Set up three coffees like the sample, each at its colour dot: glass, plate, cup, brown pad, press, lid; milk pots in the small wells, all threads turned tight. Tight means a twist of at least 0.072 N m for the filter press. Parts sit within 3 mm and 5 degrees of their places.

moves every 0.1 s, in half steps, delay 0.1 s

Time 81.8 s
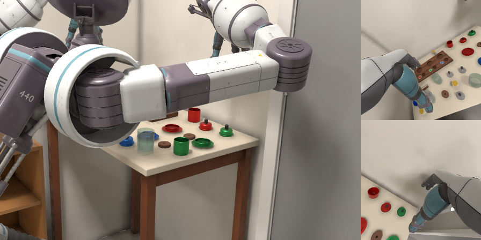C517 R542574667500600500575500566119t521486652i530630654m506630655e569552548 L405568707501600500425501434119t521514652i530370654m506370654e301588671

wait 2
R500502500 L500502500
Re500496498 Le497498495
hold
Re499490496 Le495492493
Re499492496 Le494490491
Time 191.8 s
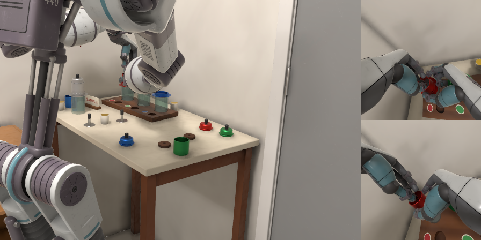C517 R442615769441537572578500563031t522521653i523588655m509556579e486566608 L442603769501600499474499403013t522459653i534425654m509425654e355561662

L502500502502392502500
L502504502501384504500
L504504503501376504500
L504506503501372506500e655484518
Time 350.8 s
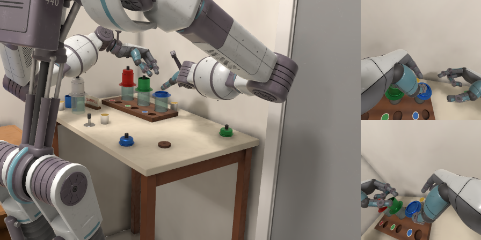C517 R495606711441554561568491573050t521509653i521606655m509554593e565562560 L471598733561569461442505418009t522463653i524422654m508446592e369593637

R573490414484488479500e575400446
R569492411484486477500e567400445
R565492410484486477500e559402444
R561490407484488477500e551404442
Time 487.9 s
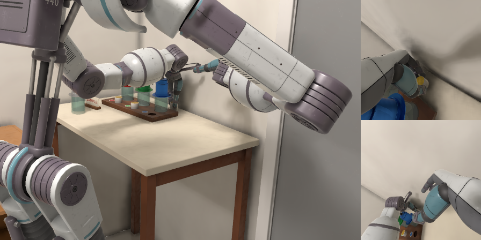C517 R525580667439525575577500563050t521510653i521606655m509554593e577565502 L496634748500600500515500401025t521467653i534423656m509420655e418587639

L500408500e492482521
L500396500500504500500e476472540
L500400500500510500500t502488497i499508497m500504498e469468545
L496420497498522502500t502487497i498509497e458474541
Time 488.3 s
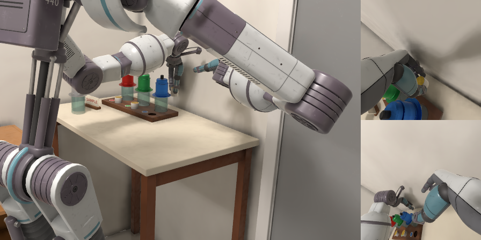C517 R525579666439525575577500563050t521510653i521606655m509554593e577564502 L496616748500600501514501401025t521467653i534423656m509420655e416584643

L497434495498534500500t502486497m500505498e456482531
L494446491498540500500
L492448486498542500500
L489450484498542500500
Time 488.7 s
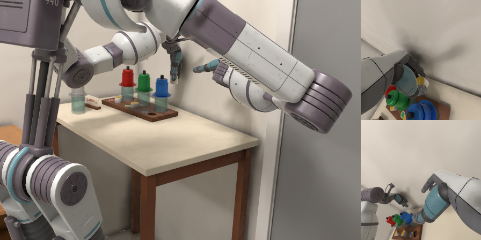C517 R525579667439525575577500563050t521510653i521606655m509554593e577564502 L495603746500600500491500400025t521467653i534423655m509421654e407581649

L487452481498540500500
L484456477498540500500
L481458472498542500500
L477462469498542500500
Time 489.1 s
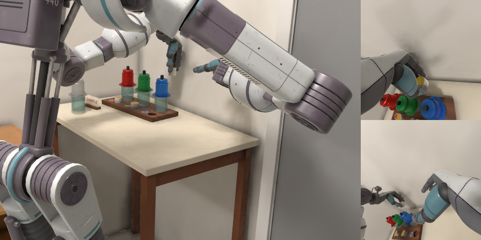C517 R525580667439525575577500563050t521510653i521606655m509554593e577564502 L492593742499600500464500407025t521467653i534423655m509421654e399580651

L475462469498540498500
L476466465498540498500
L474470463498542500500
L475476461498542500500
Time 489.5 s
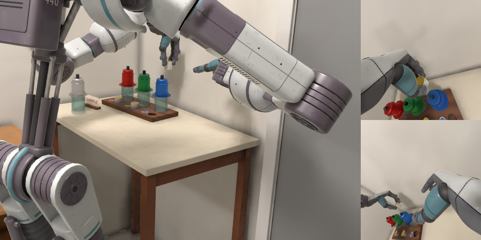C517 R525579667439525575577500563050t521510653i521606655m509554593e577564502 L488586735500600501439501421025t521467653i534423655m509421654e389579653

L473476460498540500500
L471478460498540500500
L471478458498542500500
L471482458498542500500
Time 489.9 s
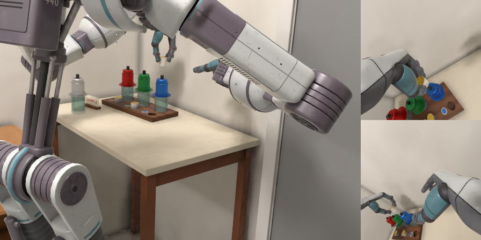C517 R525579667439525575577500563050t521510653i521606655m509554593e577564502 L482581727500600501419501441025t521467653i534423655m509421654e380579653

L471490458498540500500
L471500458496540501500
L471514460496540501500
L475528467498542500500
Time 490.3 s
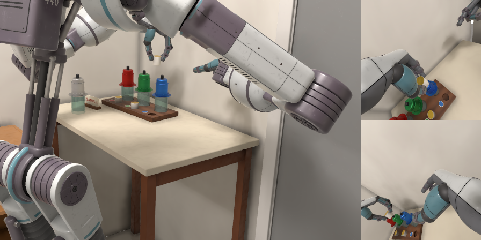C517 R525580666439525575577500563050t521510653i521606655m509554593e577564502 L476579719500600501406500466025t521467653i534423655m509421654e372578653

L482540474498542500500
L489550482498542500500
L494552491498540500500
L497556495498540500500
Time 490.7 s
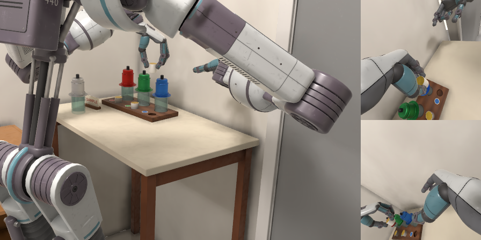C517 R525579667439525575577500563050t521510653i521606655m509554593e577564502 L473587714500600501400500494025t521467653i534423655m509421654e367578652

L498554498498540502500
L500554500498540502500
L500556500500538500500
L498566500500532500500
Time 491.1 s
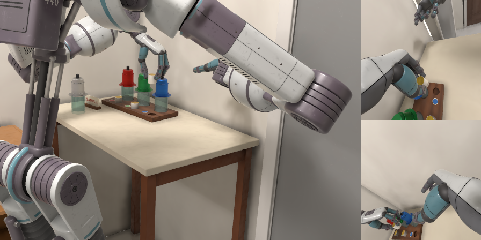C517 R525579667439525575577500563050t521510653i521606655m509554593e577564502 L473598713500600500402500522025t521467653i534423655m509421654e369578653

L498582500500524500500
L500594500
L500598500
L500578498
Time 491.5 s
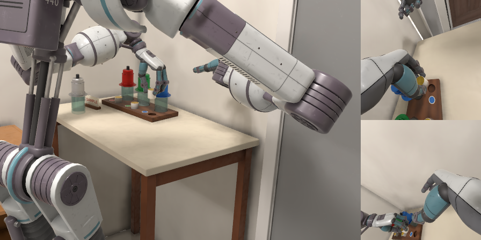C517 R525580667439525575577500563050t521510653i521606655m509554593e577564502 L473615713500600500407500536025t521467653i534423655m509421654e371580651

L500552500
L500524500
Lt503490498i499508498m500503499
hold
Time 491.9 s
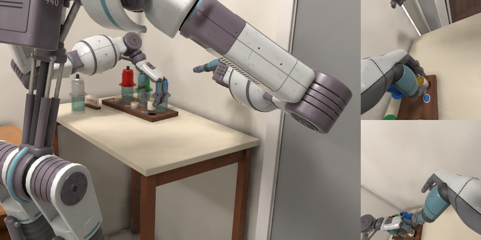C517 R525579667439525575577500563050t521510653i521606655m509554593e577564502 L473625713500600500406500535025t521467653i534423655m509421654e372583648

hold
L502508500
L506516501498500502500
L506522501
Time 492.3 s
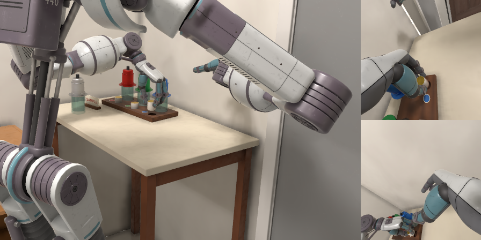C517 R525579667439525575577500563050t521510653i521606655m509554593e577564502 L473626713500600500406500535025t521468653i534423656m509421654e372583648

L504520501498500500500
L502518500
L500514500
L500512500
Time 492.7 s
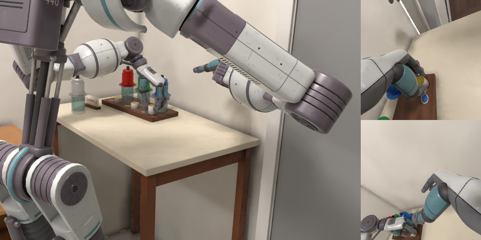C517 R525580667439525575577500563050t521510653i521606655m509554593e577564502 L474630713500600498406501535025t521468653i534423656m509421654e374584648

L500514500
L500514500
L500512500
L500508500
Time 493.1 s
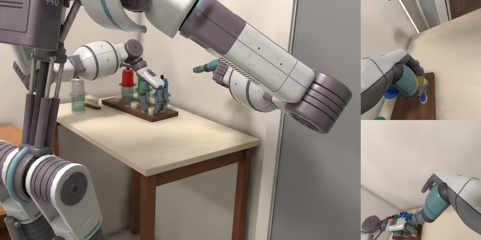C517 R525580667439525575577500563050t521510653i521606655m509554593e577564502 L474633714500600499406501535025t521468653i534423656m509421654e374585647

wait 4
L498502500
hold
hold
L500502500t501488498
Lt501487497i498509497
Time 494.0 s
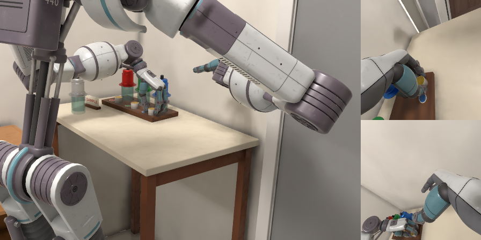C517 R525580666439525575577500563050t521510653i521606655m509554593e577564502 L474633713500600499406501535025t521468653i534423655m509421654e374585647

Lt501486497i498510497m500504499
Lt501489498i499507498m500503499
Lt501497500i500502500m500501500
L500502500500498500500t500501500i500499500m500499500
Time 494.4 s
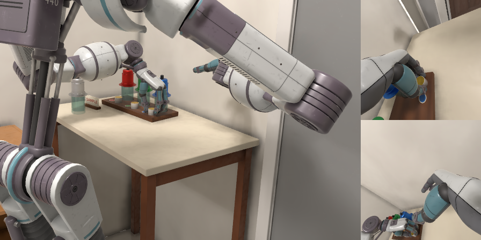C517 R525580666439525575577500563050t521510653i521606655m509554593e577565502 L474633713500600499406501535025t521467653i534423655m509421654e374585647

hold
Lt500501500i500499500m500499500
Li500499500m500499500
Lt500503500i500497500m500497500
L500498500t501506499i499491499m500492499
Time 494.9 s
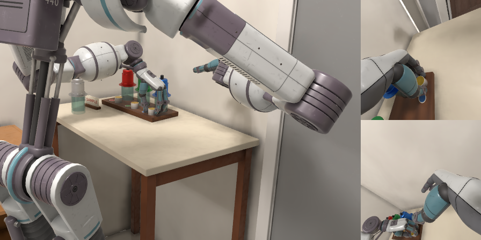C517 R525580667439525575577500563050t521510653i521606655m509554593e577564502 L474634713500600499406501534029t521470654i534421656m509419654e374585647

L500494500t501508499i499487499m500490500
L500484500
L499472496t500502500i500495500
L490450486t500499500
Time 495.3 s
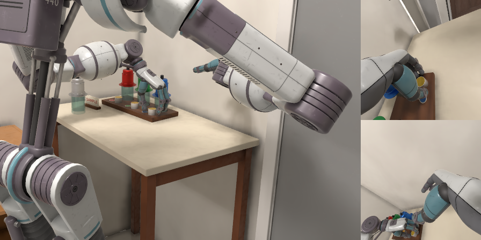C517 R525579667439525575577500563050t521510653i521606655m509554593e577564502 L474631713500600499406501534048t522477653i534408655m509409654e373585647

L483434472
L477422461
L474422455
L472422452498502500500
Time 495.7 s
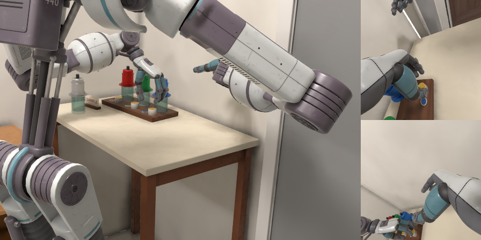C517 R525579667439525575577500563050t521510653i521606655m509554593e577564502 L470618707500600499406500534047t522476653i534409655m509409654e368584647

L472422452
L474426455
L475430459
L479446468
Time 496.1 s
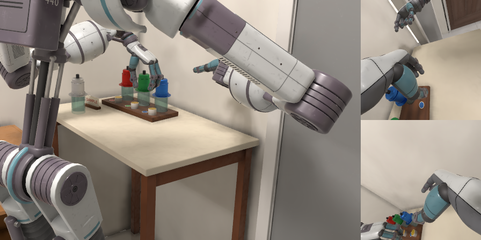C517 R525579667439525575577500563050t521510653i521606655m509554593e577564502 L465603698500600499406501535047t522476653i534409655m509409654e359582646

L485464479
L496484489
hold
hold
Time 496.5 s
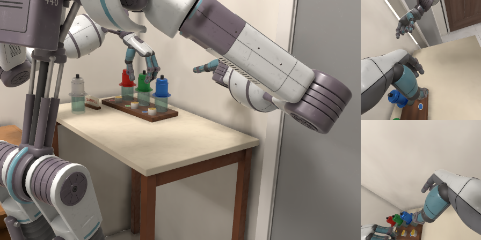C517 R525580666439525575577500563050t521510653i521606655m509554593e577565502 L462596694500600499406501535047t522476653i534409655m509409654e355581646

hold
L498500500
hold
hold
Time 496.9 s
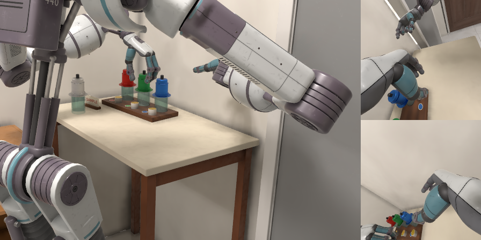C517 R525579667439525575577500563050t521510653i521606655m509554593e577564502 L462596694500600498406501535047t522476653i534409655m509409654e355581646

hold
L500500500
hold
hold
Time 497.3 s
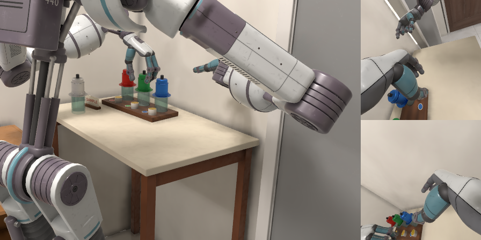C517 R525579667439525575577500563050t521510653i521606655m509554593e577564502 L462596694500600498406501535047t522476653i534409655m509409654e355581646

hold
hold
hold
hold
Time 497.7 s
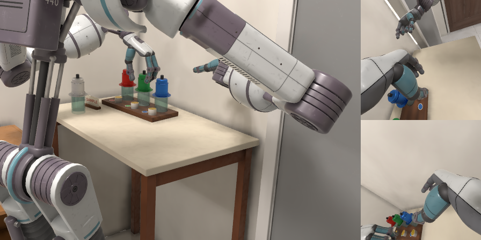C517 R525579667439525575577500563050t521510653i521606655m509554593e577564502 L462596694500600498406501535047t522476653i534409655m509409654e355581646

done
